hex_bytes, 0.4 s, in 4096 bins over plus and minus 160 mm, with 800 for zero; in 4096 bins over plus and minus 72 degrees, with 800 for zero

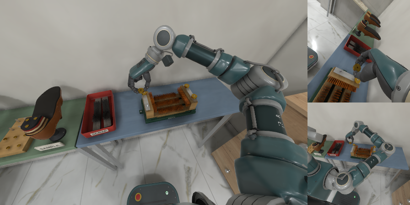R -60 313 358, 0 100 0, -98 0 -20, 22, tips 15 28 124, 23 65 125, 6 66 125, -10 43 55, -22 42 51. Base. Camera 1300, 0 75 66, 100 0 0

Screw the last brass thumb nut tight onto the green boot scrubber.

9327629537FE8072EDEBB800800800800800800800800800800800800800800800800800800
